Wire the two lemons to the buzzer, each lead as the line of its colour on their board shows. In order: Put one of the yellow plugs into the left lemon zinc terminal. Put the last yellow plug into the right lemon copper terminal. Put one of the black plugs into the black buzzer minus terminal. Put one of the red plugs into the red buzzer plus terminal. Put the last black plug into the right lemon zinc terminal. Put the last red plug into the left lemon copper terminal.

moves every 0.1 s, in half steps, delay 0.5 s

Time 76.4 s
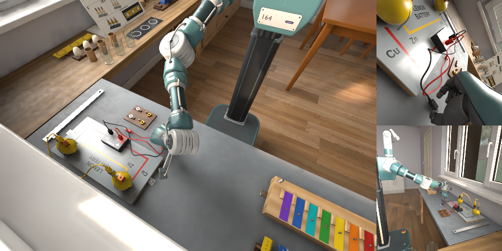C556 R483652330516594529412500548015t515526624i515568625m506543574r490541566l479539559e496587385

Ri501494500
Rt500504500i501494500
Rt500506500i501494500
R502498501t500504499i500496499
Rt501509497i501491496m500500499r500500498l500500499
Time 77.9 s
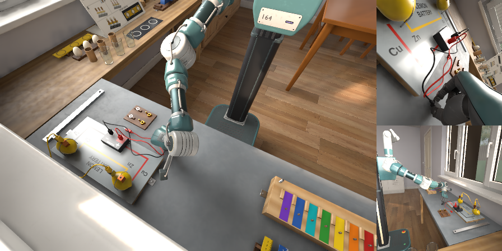C556 R483654330516594529412500547000t515534624i518556626m506543570r490540562l479540555e497587385

R568470577482482503500t504523492m500501498r499501498l500501499e445480565
R562464571483482502500e454476554
R546452555483482502500e461466542
R532438540485484503500m500501499r500501499l500501499e465456533
R514418524482484503500e465432524
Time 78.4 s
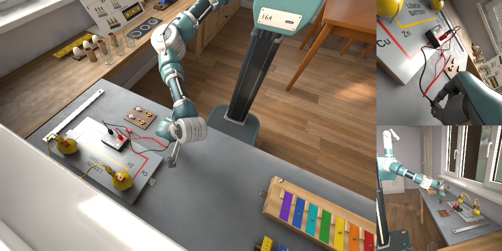C556 R488648336513596524410501543000t514534624i517555626m506544565r490541558l479540552e487583392

R502406513482482503500e462408522
R491398504479480504500e462386524
R487398499479480504500e470382527
R483406497482484503500t505523491e480404530
R486420496487488502500
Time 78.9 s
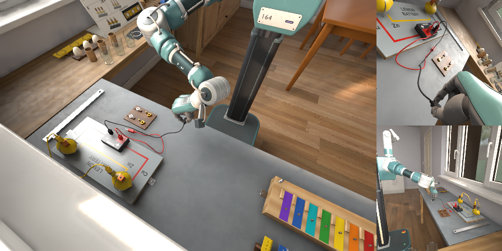C556 R501637351508599510404504528001t514534625i517555626m506545563r490542556l478541551e475576405

R490442497493492500500
R495460497e497474512
R499478497e501478503
R501488498499500502500
hold
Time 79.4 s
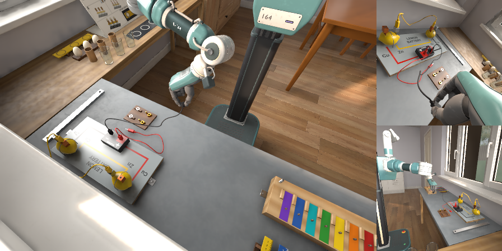C556 R498612351504600492401505511001t515534625i517555626m506545563r490543556l478542551e467549413

hold
hold
hold
hold
R503500499
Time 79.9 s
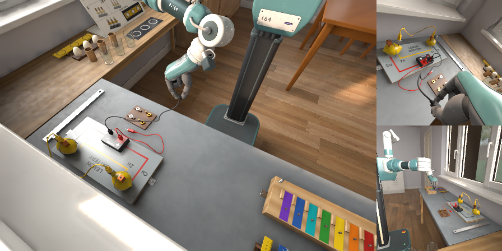C556 R497604350504599490400505508001t515534624i517555626m506545563r490543556l478542551e467545414

Rt505522492
hold
R504500500
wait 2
R495488501
R487476502
R474456501497502501500e496464526
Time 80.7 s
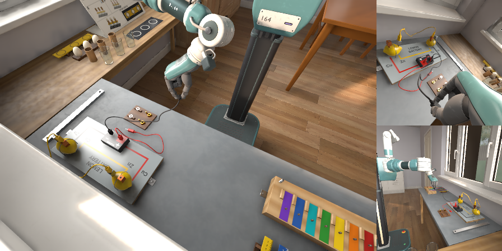C556 R496604350503599490400504508001t516534625i517555626m506545563r490543556l478542551e467545414

R465440500492502502500e494456538
R449420500484504504500e490462557
R436412502478504506500e489474570
R419416503475506506500
R407424504474506508500
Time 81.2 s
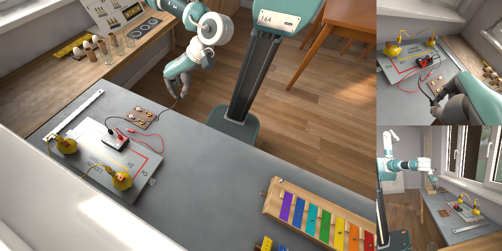C556 R495603350503599490400504508001t516534625i517555626m506545563r490543556l478542551e466544415

R396440504473508507500
R389454504473508507500
R383468506473508507500
R380478506473506507500
R379490508473508507500
